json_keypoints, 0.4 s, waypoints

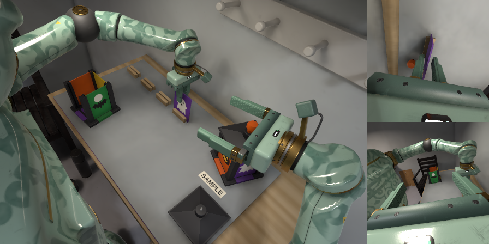R 436 -113 353, -19 98 -10, 98 19 -3, 110. L 588 163 112, 0 -1 -100, -100 0 0, 19. Base. Camera 162 -286 695, 46 47 -76, 76 -65 6
{"right": {"points": [458.1, -230.3, 365.2, 371.7, -125.2, 355.0, 499.4, -101.0, 351.2]}, "left": {"points": [588.1, 163.7, 232.1, 568.4, 162.7, 112.2, 607.0, 162.8, 112.0]}, "base": [0.0, 0.0, 0.000]}

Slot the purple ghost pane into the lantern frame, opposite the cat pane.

{"left": {"points": [587.9, 164.5, 234.2, 577.7, 163.6, 114.2, 597.7, 163.7, 114.2]}, "base": [0.2, 0.0, 0.000]}
